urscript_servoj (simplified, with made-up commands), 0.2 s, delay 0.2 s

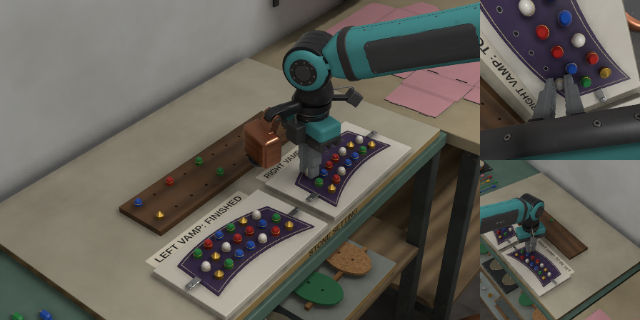R joints -33 -9 121 0 68 -61, 463 261 849, 0 0 -100, -100 -7 0, 13. Camera -405 901 1648, 70 -40 -59, -51 -86 -3
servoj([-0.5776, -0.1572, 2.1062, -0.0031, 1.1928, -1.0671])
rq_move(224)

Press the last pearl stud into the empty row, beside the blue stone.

servoj([-0.5780, -0.1575, 2.1071, -0.0036, 1.1929, -1.0666])
rq_move(189)
